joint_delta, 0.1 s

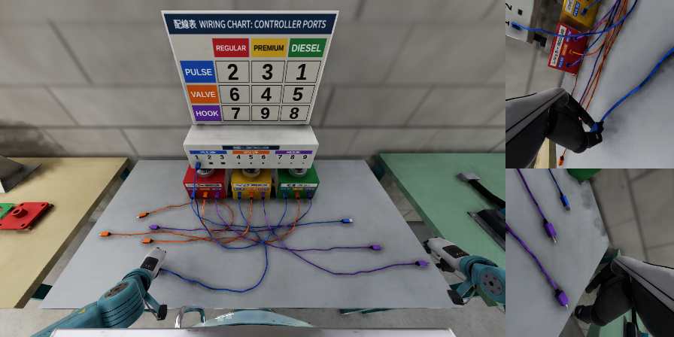R joints -32 36 31 101 37 -40 -26, 290 -592 65, 3 -42 -90, 100 8 0, 15, tips 15 26 124, 15 69 125, 7 43 74. L joints -19 52 -36 127 -23 -69 51, 271 325 35, 5 42 -90, -99 12 0, 1, tips 15 -35 124, 16 -58 125, 7 -44 70. Torso joints 405. Base. Head 0 46. Camera 119 0 663, 69 0 -72, 0 -100 0

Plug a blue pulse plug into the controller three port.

R500500500499500500500501t500500500i500499500m500500499 L563534513533594502425499t501488496i502512496m500500497 B500500500
